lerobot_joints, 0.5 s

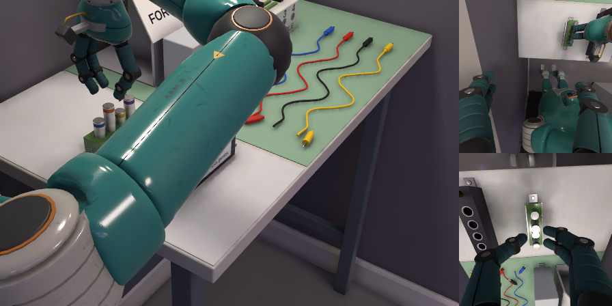R joints 120 30 -68 83 99 -96 -9, 470 73 123, 1 5 -100, 0 100 5, 25, tips 0 -22 145, 12 20 146, -12 20 146. L joints 168 -11 101 97 -134 -115 29, 366 243 366, 0 0 -100, 0 -100 0, 126, tips 0 75 145, 12 -74 147, -12 -74 147. Torso joints 416. Camera -134 -535 612, 68 43 -59, 55 -83 3
{"right_j1.pos": 120.3, "right_j2.pos": 29.6, "right_j3.pos": -67.7, "right_j4.pos": 83.1, "right_j5.pos": 99.1, "right_j6.pos": -96.3, "right_j7.pos": -9.0, "right_grip.pos": 20, "right_thumb_x.pos": 0.0, "right_thumb_y.pos": -21.9, "right_thumb_z.pos": 144.8, "right_index_x.pos": 11.5, "right_index_y.pos": 20.1, "right_index_z.pos": 146.4, "right_middle_x.pos": -11.5, "right_middle_y.pos": 20.1, "right_middle_z.pos": 146.4, "left_j1.pos": 168.1, "left_j2.pos": -10.6, "left_j3.pos": 100.6, "left_j4.pos": 97.0, "left_j5.pos": -133.6, "left_j6.pos": -115.1, "left_j7.pos": 29.4, "left_grip.pos": 100, "left_thumb_x.pos": 0.0, "left_thumb_y.pos": 75.2, "left_thumb_z.pos": 145.4, "left_index_x.pos": 11.5, "left_index_y.pos": -74.1, "left_index_z.pos": 146.5, "left_middle_x.pos": -11.5, "left_middle_y.pos": -74.1, "left_middle_z.pos": 146.5, "t1.pos": 416.4}

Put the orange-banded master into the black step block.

{"right_j1.pos": 118.0, "right_j2.pos": 29.5, "right_j3.pos": -68.7, "right_j4.pos": 85.1, "right_j5.pos": 97.2, "right_j6.pos": -94.5, "right_j7.pos": -8.0, "right_grip.pos": 10, "right_thumb_x.pos": 0.0, "right_thumb_y.pos": -13.0, "right_thumb_z.pos": 141.9, "right_index_x.pos": 11.5, "right_index_y.pos": 12.3, "right_index_z.pos": 144.2, "right_middle_x.pos": -11.5, "right_middle_y.pos": 12.3, "right_middle_z.pos": 144.2, "left_j1.pos": 168.1, "left_j2.pos": -10.6, "left_j3.pos": 100.6, "left_j4.pos": 97.0, "left_j5.pos": -133.6, "left_j6.pos": -115.1, "left_j7.pos": 29.4, "left_grip.pos": 100, "left_thumb_x.pos": 0.0, "left_thumb_y.pos": 75.2, "left_thumb_z.pos": 145.4, "left_index_x.pos": 11.5, "left_index_y.pos": -74.1, "left_index_z.pos": 146.5, "left_middle_x.pos": -11.5, "left_middle_y.pos": -74.1, "left_middle_z.pos": 146.5, "t1.pos": 416.3}
